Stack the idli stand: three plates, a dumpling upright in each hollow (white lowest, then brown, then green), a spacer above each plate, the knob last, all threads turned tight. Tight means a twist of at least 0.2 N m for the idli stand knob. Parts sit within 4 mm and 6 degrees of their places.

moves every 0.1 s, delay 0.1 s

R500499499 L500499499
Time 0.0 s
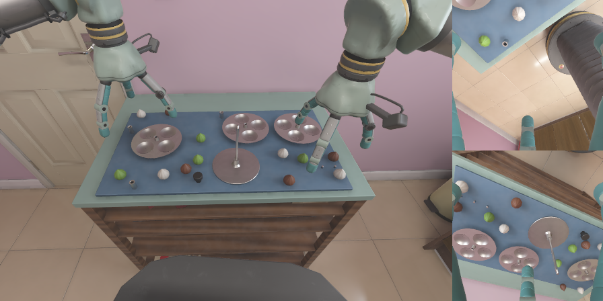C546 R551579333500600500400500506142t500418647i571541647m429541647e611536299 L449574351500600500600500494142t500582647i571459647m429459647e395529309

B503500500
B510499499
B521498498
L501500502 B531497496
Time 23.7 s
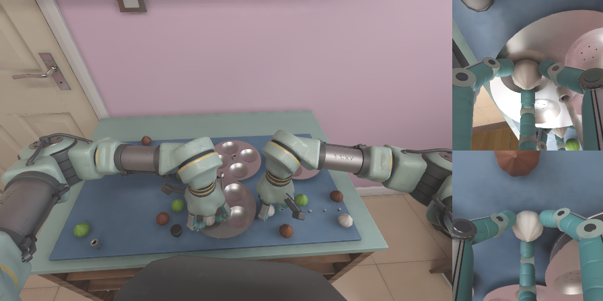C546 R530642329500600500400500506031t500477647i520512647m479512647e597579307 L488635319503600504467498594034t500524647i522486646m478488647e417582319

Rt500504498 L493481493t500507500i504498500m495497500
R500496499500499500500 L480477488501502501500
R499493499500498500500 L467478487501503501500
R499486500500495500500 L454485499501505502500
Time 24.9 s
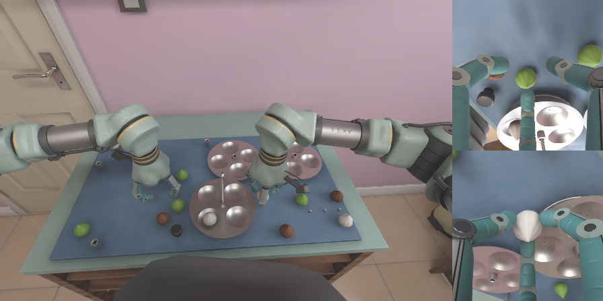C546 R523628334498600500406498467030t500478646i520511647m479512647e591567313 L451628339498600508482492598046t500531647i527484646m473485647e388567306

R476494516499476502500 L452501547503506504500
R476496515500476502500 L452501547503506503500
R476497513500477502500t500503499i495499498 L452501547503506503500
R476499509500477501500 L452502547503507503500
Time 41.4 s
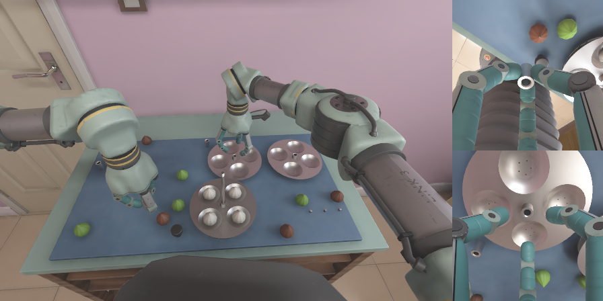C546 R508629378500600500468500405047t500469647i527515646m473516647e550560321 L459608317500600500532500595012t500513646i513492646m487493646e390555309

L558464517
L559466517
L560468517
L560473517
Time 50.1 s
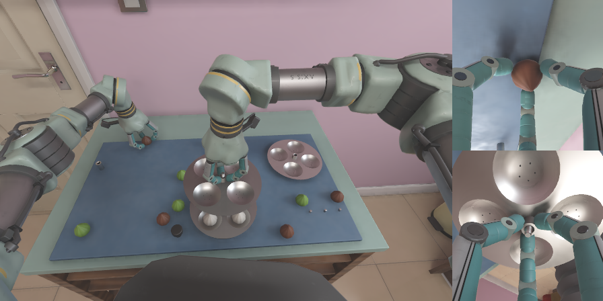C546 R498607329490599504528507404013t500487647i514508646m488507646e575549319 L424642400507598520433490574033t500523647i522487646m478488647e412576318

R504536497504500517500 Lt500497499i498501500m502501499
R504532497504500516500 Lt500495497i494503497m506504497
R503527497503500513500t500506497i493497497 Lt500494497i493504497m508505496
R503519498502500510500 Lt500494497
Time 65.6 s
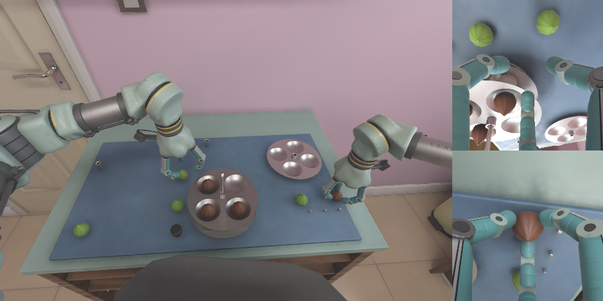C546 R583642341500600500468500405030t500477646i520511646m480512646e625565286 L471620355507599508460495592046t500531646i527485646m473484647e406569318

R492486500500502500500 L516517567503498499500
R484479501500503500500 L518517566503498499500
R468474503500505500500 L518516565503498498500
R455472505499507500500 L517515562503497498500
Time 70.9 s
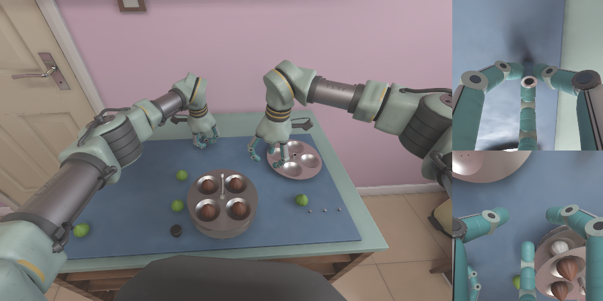C546 R533622360499600497460497408046t500469646i527515646m474515646e586556315 L481641396509599513455492589013t500516646i513494646m488494646e444574326

R553514534502481499500 L500488495
R550514533502481500500 L501479490
R544511528502483500500 L503469480
R534508522502487500500 L506461468
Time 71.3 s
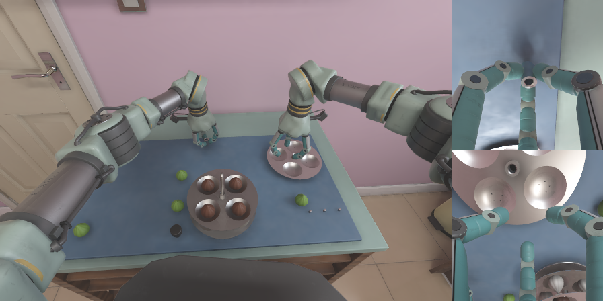C546 R552627374499600499483499401046t500469646i527515646m474515646e589558314 L482637395508599513455492589013t500516646i513494646m488494647e440572326

R523505514502491499500 L509456457e465488498
L510455450
L511455447
L511455446
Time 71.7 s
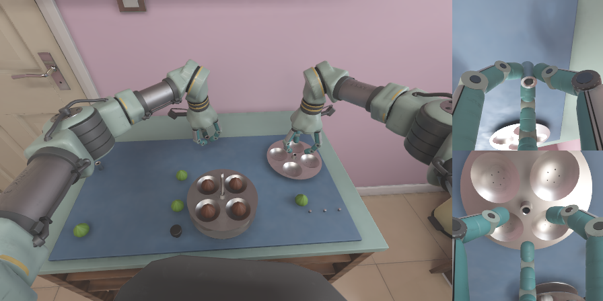C546 R559629379500600500493500400046t500469646i527515646m474515646e588559314 L484626384508599514455492589013t500516646i513494646m488494647e430569325

L512457446
L512457446
L513458445
L513458445
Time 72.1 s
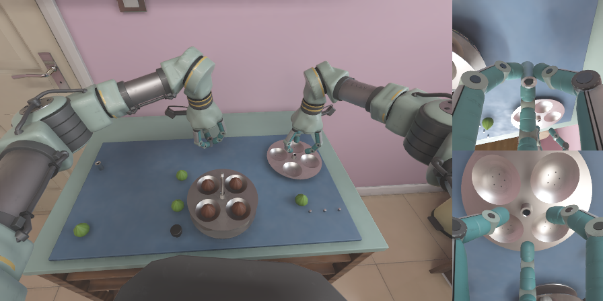C546 R559629379500600500494500400046t500469646i527515646m474515646e588559314 L489610365509599514455491589013t500516646i513494646m488494647e421561324

R500498498 L513460443
L513462442
L513467441
L513473442
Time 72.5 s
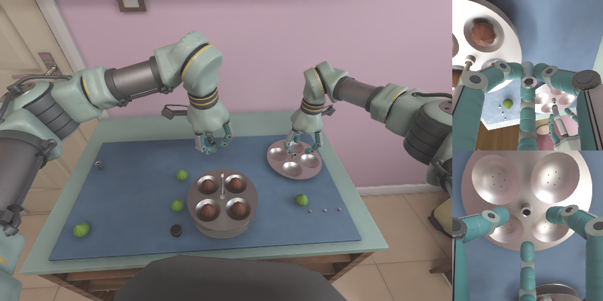C546 R559629379500600500494500400046t500469646i527515646m474515646e588559314 L493598347509599514455491589013t500516646i513494646m488494647e421554325

L511481447e512496504
L509490457e512501503
L506496470
hold
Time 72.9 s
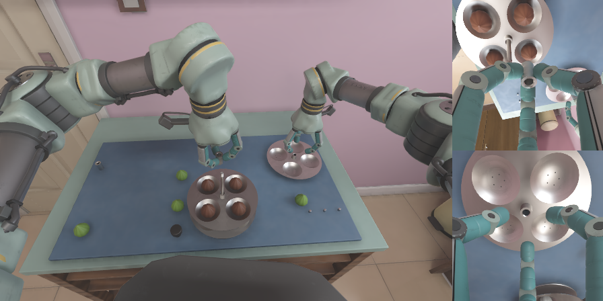C546 R560629379500600500493500400046t500469646i527515646m474515646e588559315 L496592331509599514455491589013t500516646i513494646m488494647e425553326

L501499492
L500499497
hold
hold
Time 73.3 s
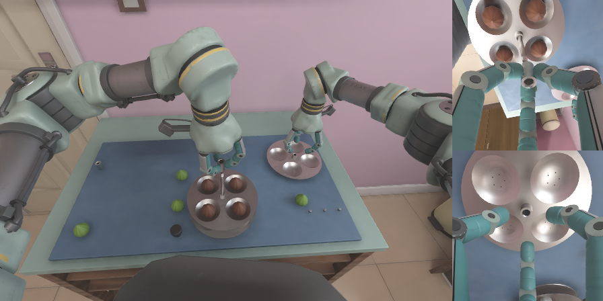C546 R559629379500600500493500400046t500469646i527515646m474515646e588559314 L497592329509599513455492589013t500516646i513494646m488494647e425553326

hold
hold
L500499500
R499498498
hold
L499499499
L499499499
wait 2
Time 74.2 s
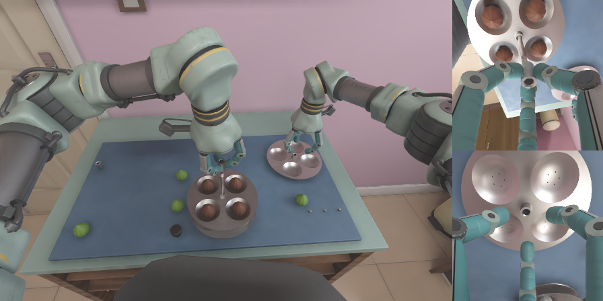C546 R559629379500600500493500400046t500469646i527515646m474515646e588559314 L497593329509599513455492589013t500516646i513494646m488494647e425553326

R499505499t500503500i497498500m503499500 L500501499499500500500
R499512500t500509500i496498500m503498500 L500503499497500501500
R498520500i496498500m503498500 L500505499495500501500
R498523500t500504500i496498500m503498500 L500507500495500501500
R499521499t500502500i496498500m503498500 L500511499
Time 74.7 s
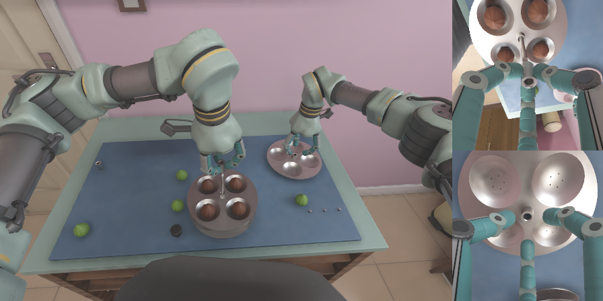C546 R559635379500600500493500400035t500477646i523513646m477513646e587562315 L497594329508599509455495589013t500516646i513494646m488494647e426555326

R499516499t500504500i496498500m503498500 L500515499
R500509498i496498500m503498500 L500521498
R499504498t500504500i496498500m503498500 L500527498
Rt500504500i496498500m503498500 L500531499
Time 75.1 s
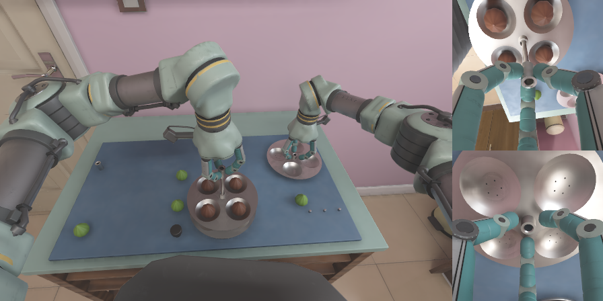C546 R559639379500600500493500400027t500481646i519511646m480511646e586565315 L497601329507599508455496589013t500516646i513494646m488494647e425559326

Ri496498500m503498500 L499534499
Rt500504500i496498500m504498500 L499533499
Rt500504500i496498500 L499531499
Ri496498500m504498500 L500525499
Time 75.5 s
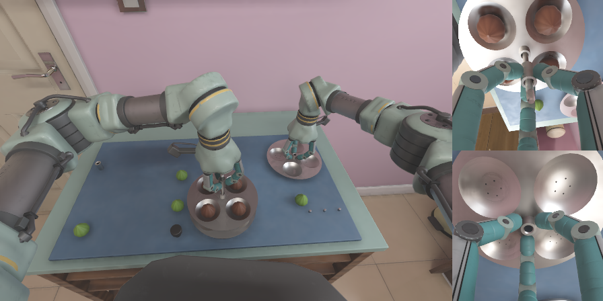C546 R559639379500600500493500400018t500485646i515509647m484509646e586565315 L497612329507599508455497589013t500516646i513494646m488494647e424567324

Rt500499500i500499500m504498500 L500517499500500500500i495502498m505503498
Lt500499499i498501499m502501499
Rt500501500i498498499m501500500 Lt500501500i501500500m499500500
Rt500506498i493496497m505498497 L500498499t500502500i502499500m498499500
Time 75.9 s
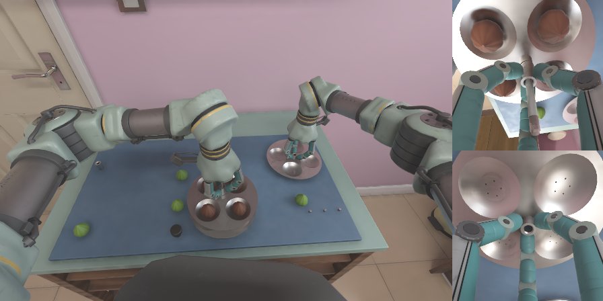C546 R559639379500600500493500400016t500485646i515508647m487508647e586565315 L497616329507599507455497589015t500516646i514493647m487493647e424570324

Rt500504499i494497498m503498498 L499495498t500503500i503498500m497498500
R500496498t500504499 L498488496t500504500i503498500m496498500
R499493498m504498498 L494481492t500512501i510493500m489493500
R498487496500501500500i495497497 L483479483t500512501i511493500m488493500
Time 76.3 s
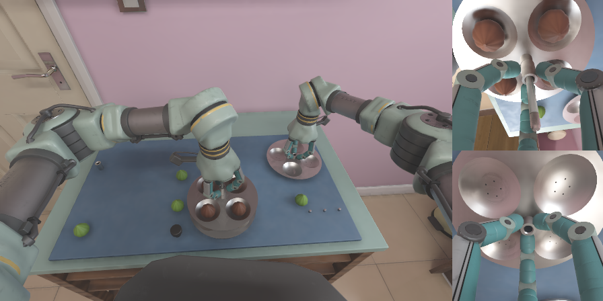C546 R559639379500600500493500400014t500486647i513508647m487507646e586565315 L497614328507599507455497589026t500522646i518490647m482490647e424568324

R494480494500502500500 L469483475499500501500i509494500
R488471489500503500500 L453492474
R481463483500505500500 L443501480
R473458477500506500500t500504498 L436508486498500501500
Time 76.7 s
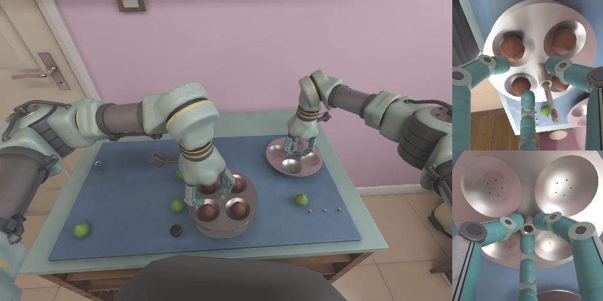C546 R557633378500600500491500400014t500486647i513508646m487507646e587562314 L487610322507600507455497589045t500531647i527485647m473485647e417566322

R468453473500508500500t500505497i494496497m505497497 L434511489498500502500
R464452470500508500500i493495497m506497497 L434512491
R463452468500509500500 L435512493499500502500
R462452467499509500500 L435513494498500502500
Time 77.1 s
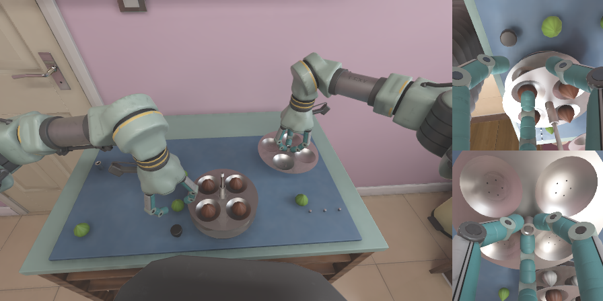C546 R545617368500600501482501402013t500486646i513508647m487507646e591551314 L464615318505600505455498589046t500531647i527485647m473485647e392567309

R461452466499509500500 L435513494
R460453466499509501500 L435513494498500502500
R460455466500509501500 L435513493
R459458465500508500500 L435513494499500502500
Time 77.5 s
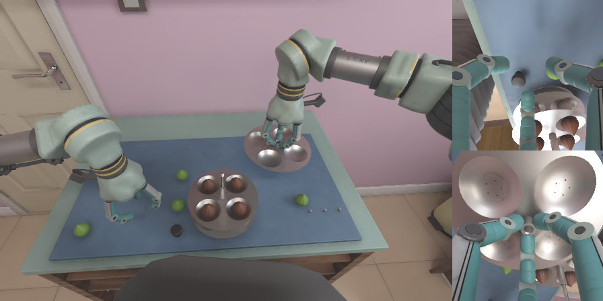C546 R533602358500600501472501404013t500486646i513508647m487507646e589543314 L443619317504600503456499590046t500531647i527485647m473485647e375566292

R457461463500508500500 L435514494499500502500
R455467461500508500500 L435514494499500502500
R452474459499508500500 L436515494499500502500
R452482459499508500500 L439516494499500502500
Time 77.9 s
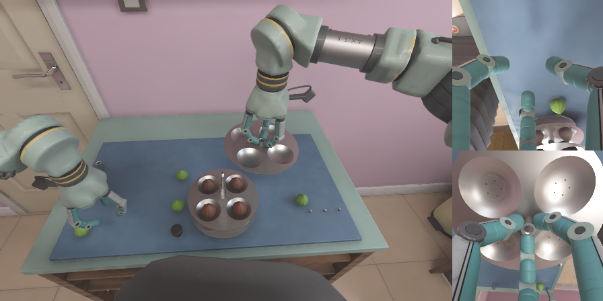C546 R518591346500600501463501407013t500486646i513508647m487507646e582536316 L421624316502600502456499590046t500531647i527485647m473485647e363563273

R452490459499507500500 L444517495499500502500
R457497463500506501500e468507509 L455517496499500502500
R463502467500504501500 L469515496
R472504474500503501500 L483510497
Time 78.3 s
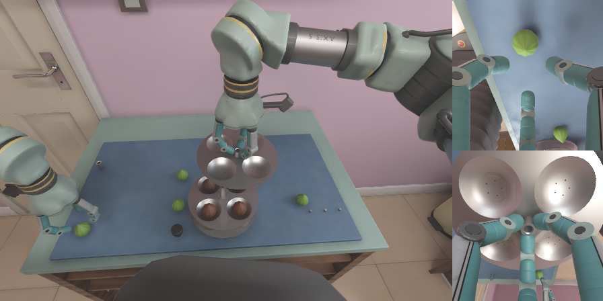C546 R504590334500600500457501410013t500486646i513508647m487507646e572537319 L405630314501600500456500590046t500531647i527485647m473485647e359561262

R480504481i493495496m505498498
R488502488
hold
hold
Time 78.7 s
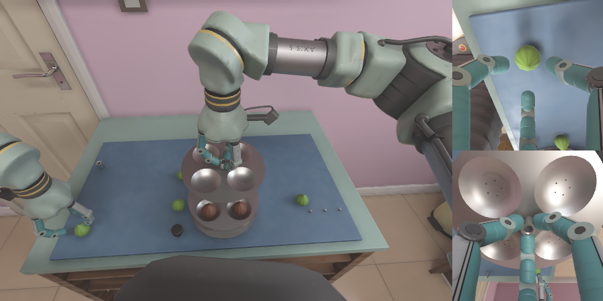C546 R498591329500600500455500411013t500486646i513508647m487507646e568538319 L403632314500600500456500590046t500531647i527485647m473485647e359560261

hold
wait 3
R502499499 L502498500
hold
hold
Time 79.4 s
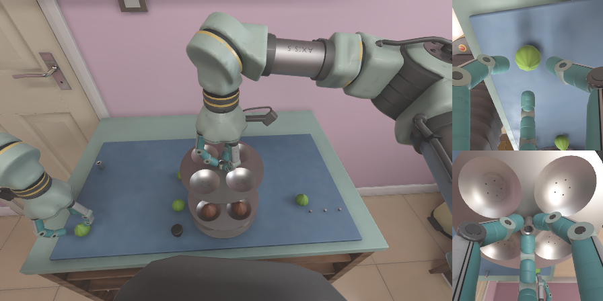C546 R498591329500600500455500411013t500486646i513508647m487508646e568539320 L404632314500600500456500590046t500531647i527485647m473485647e359561261

R502498499
hold
hold
R501503499 L500505498
R501508499500499500500 L499512498
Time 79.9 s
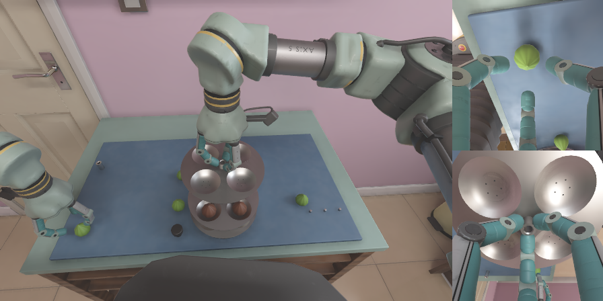C546 R498591329500600500455500411013t500486646i513508647m487507646e568539319 L404632314500600500456500590046t500531647i527485647m473485647e359561261

R501513499499498500500 L499520498
R501514499 L499523499
R501514499 L500520499
R501515499500499500500 L500515499t500495500i496502500m505502500
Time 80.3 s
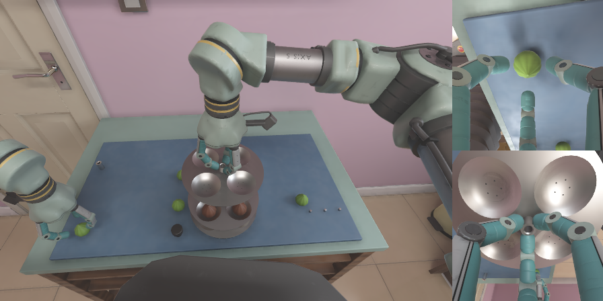C546 R498595329500600499457500410013t500486646i513508647m487508646e568542320 L403638314500600500456500590046t500531647i527485647m473485647e359563262

R502520499 L501509499t500494500i495502500m505503500
R502525499 Lt500494500i495503500m505503500
R501529499 Lt500494500i495503500m505503500
R501528499 Lt500494500i495503500m505503500
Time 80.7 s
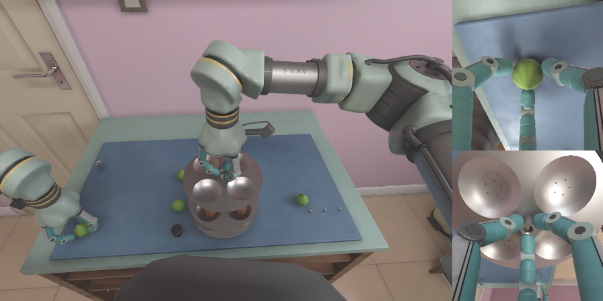C546 R498603330500600499457500409013t500486646i513508647m487507646e568547320 L403642314500600500456500590035t500525647i522487647m478487647e359563262

R501523498 L501499499t500499500i495503500m502501500
R501517498t499504498i494497497m504499498 Lt500496498i496502498m505503497
Rt500501499i498499499m501500499 Lt500494497i492504496m509505496
R501502499t500499500i501500500m499500500 Lt500493497i493504496
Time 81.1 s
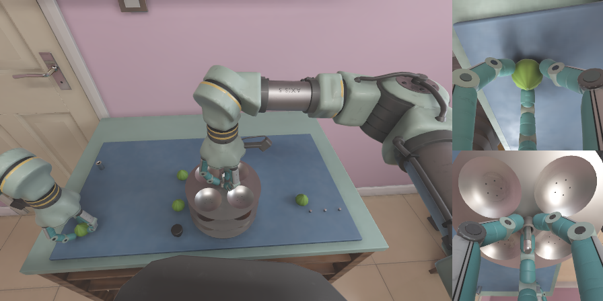C546 R498610330500600500457500409014t500486646i513508647m487508646e568552321 L403642314500600500456500590031t500523647i521488647m479488647e359563262

R501497499t500498500i502501500m498501500 Lm508504497
R501494500t500497500i503502500m497502500
R503487503t500496500i504502500m496502500 Lm507505497
R506480508500499500500t500488500i510506500m490506500 L501498499t500495498
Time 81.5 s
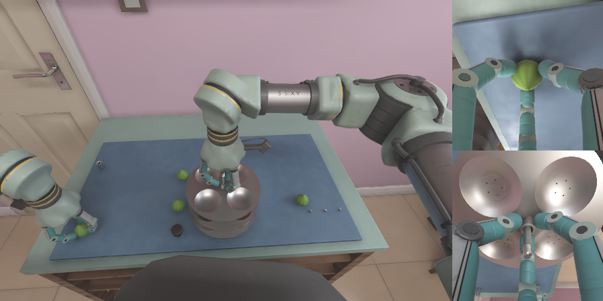C546 R498610330500600500458500409019t500483646i515509647m484509646e568551321 L403642314500600500456500590030t500522646i520488646m480488647e359564262

R517477521500496500500t500486501i511506500m490506501 L501496499
R530479533500492500500t500489500i509505500 L502492499
R546486538500488500500 L508485499
R557494534501485500500 L517477498500501500500
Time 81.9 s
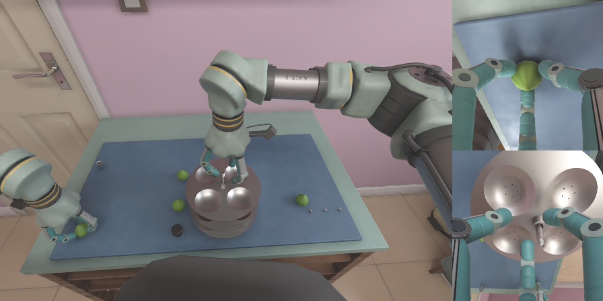C546 R504604337500600499462499407044t500469647i525515647m474514647e574545319 L403641314500600500456500590029t500522646i520489646m480489647e360563262

R564506524501482500500m499501500 L531471497
R567517513501481500500 L544468496501502500500
R565527502500480500500 L554467495501502500500
R562535494500480500500 L560468495501503499500
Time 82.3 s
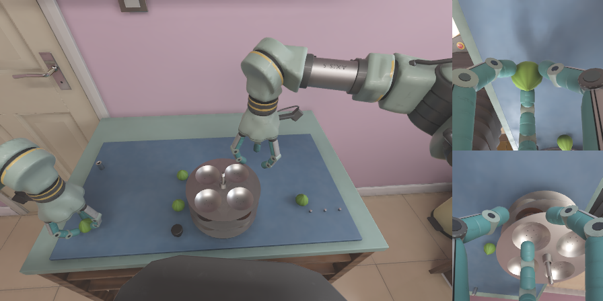C546 R521605345500600500478500402046t500469646i527516647m473515647e586544316 L411634314500600501457500590029t500522646i520489646m481489647e360563265

R559540488500480500500 L562470495
R556542485500481500500 L563471495500502499500
R554543483500482500500 L563472495501502499500
R550542482500483500500 L563472495
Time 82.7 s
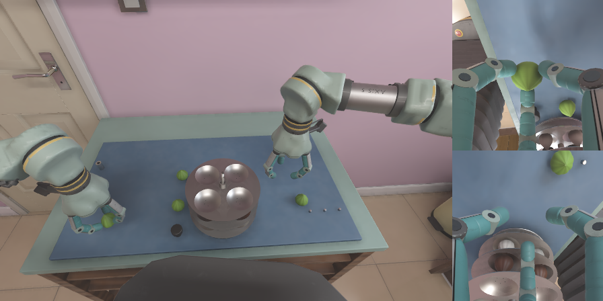C546 R540617343500600500500500400047t500469646i527516647m473516647e602550309 L430624313501600502459499591029t500522646i520489646m481489647e367566280

R542535484500486500500 L563472495501503499500
R531526487501490500500 L563472495
R518515492501494500500 L563473496501503499500m505505497
L563474497
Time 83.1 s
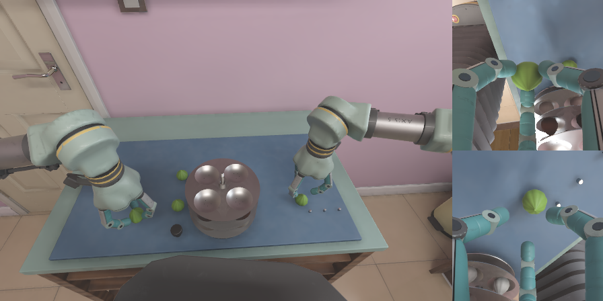C546 R555630338500600500518500402047t500469646i527516647m473516647e614557300 L453614311502600503461498592029t500522646i520489646m481489647e385567304

R503501498 L564476501501502499500
L564478505500502499500
L562483510500502499500
L557488515501502499500
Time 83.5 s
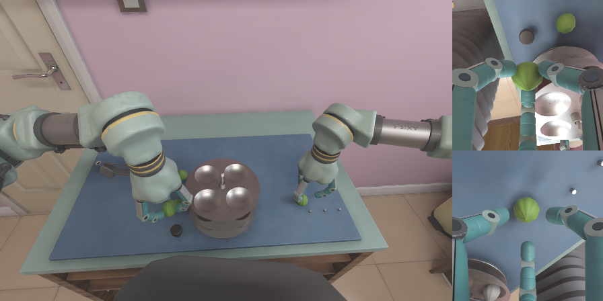C546 R557632337500600501520501402047t500469646i527516647m473516647e614557299 L471608312503600504463498593028t500522646i520489646m481490646e402565316

L545494518
L532498517
L517500512
L507500506500501500500
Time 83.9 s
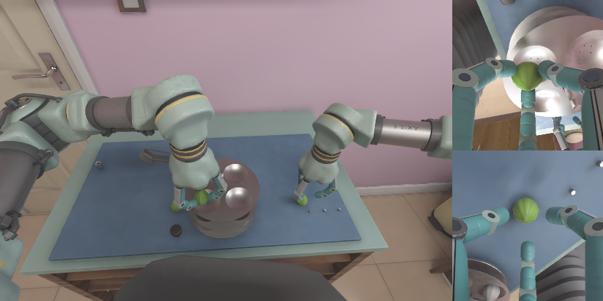C546 R556632337500600501520501402047t500469646i527516647m473516647e614557299 L488605318503600504465497594028t500522646i519489646m481490646e419562324

Li495504498
hold
hold
hold
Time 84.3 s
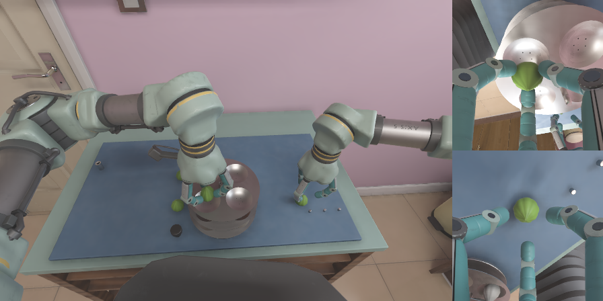C546 R556632337500600501520501402047t500469646i527516647m473516647e614557299 L489605319503600504466497594028t500522646i520489646m481490646e420562324

hold
R498499499 L498499498
hold
hold
hold
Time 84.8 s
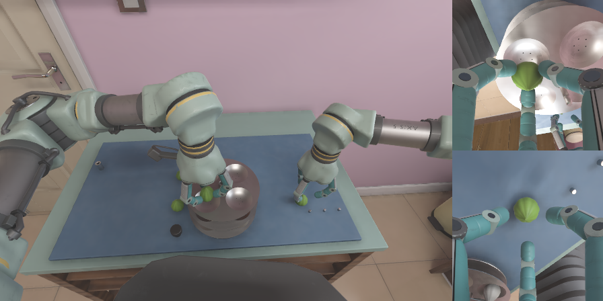C546 R556632337500600501520501402047t500469646i527516647m473516647e614557299 L489605319503600504466497594028t500522646i520489646m481490646e419562324

L499499499
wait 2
L499508499
L498516498
L498521498
L498519498i496503499m504502499
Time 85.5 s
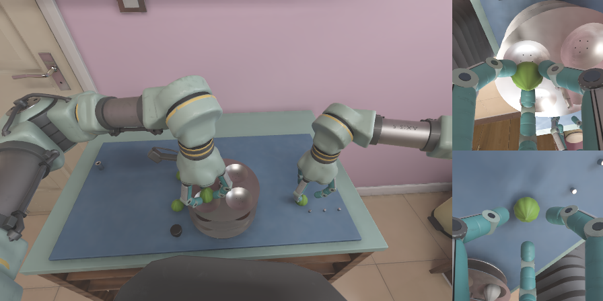C546 R556632337500600501520501402047t500469646i527516647m473516647e614557299 L488607319503600504466497594028t500522646i520489646m481490646e419564324

Lt500499500i499501500m501501500
Lt500501500i501500500m499500500
L499498499t500502500i502499500m498499500
L499495499t500503500i503498500m497498500
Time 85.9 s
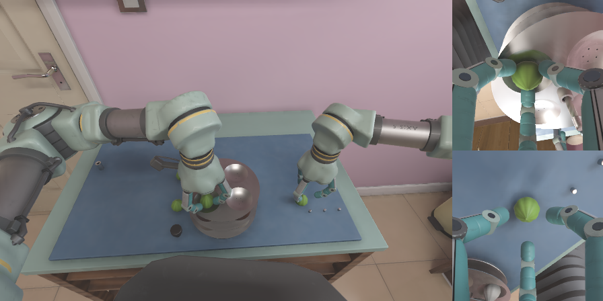C546 R556632337500600501520501402047t500469646i527516647m473516647e614557299 L488612319503600504466497594030t500523647i521489647m480489647e418567323

L498487501500501500500t500504500i504498500m496498500
L496480506500503500500t500507500i505497500m495497500
L488476519500506500500m496497500
L479476533500508500500
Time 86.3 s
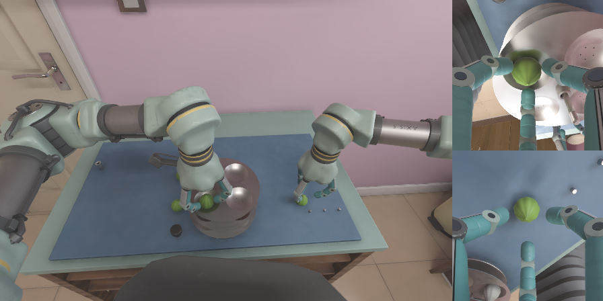C546 R556632337500600501520501402047t500469646i527516647m473516647e614557299 L487609320503600504467497594041t500529647i525486646m475487647e417563323

L471480546499509501500i501499500
L467484553499509501500m499499500
L466489557499510501500
L465496557500510501500
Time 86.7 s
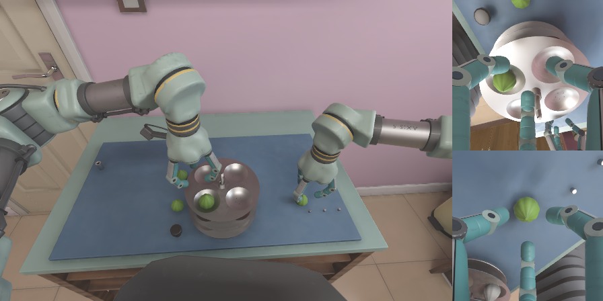C546 R556632337500600501520501402047t500469646i527516647m473516647e614557299 L479603334502600502477498597046t500531647i527485647m473485647e409556320

L467508555500511501500
L469521551500512501500
L474537542500513501500
L479549532500513501500
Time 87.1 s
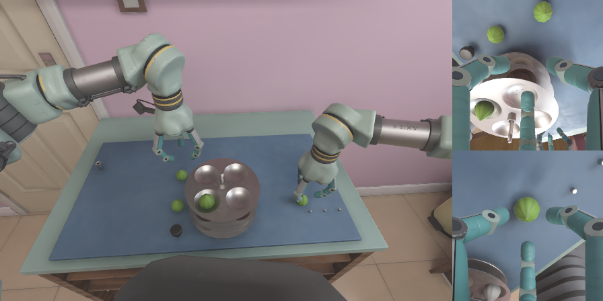C546 R556632337500600501520501402047t500469646i527516647m473516647e614557299 L468606352502600501489499599046t500531647i527485647m473484647e405555319

L486557520500512501500
L492557512500510501500
L496549505500508501500
L499537502500506501500
